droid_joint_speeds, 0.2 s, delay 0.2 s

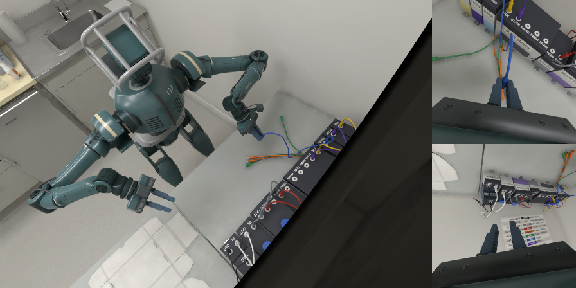R joints 82 82 -61 131 -97 56 -156, 455 -239 321, 70 41 -58, -50 87 1, 25. L joints 69 58 -72 133 49 -95 -86, 436 232 156, 53 15 -84, 39 -91 9, 11. Torso joints 337. Base. Camera 842 -210 1039, -50 27 -82, 69 70 -19

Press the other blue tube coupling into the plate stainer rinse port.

[0.00, 0.00, 0.00, 0.00, 0.00, 0.00, 0.00, 0.77, -0.11, -0.14, -0.26, -0.58, -1.13, 0.60, -0.18, 1.00, 0.000, 0.000, 0.000, 0.00]
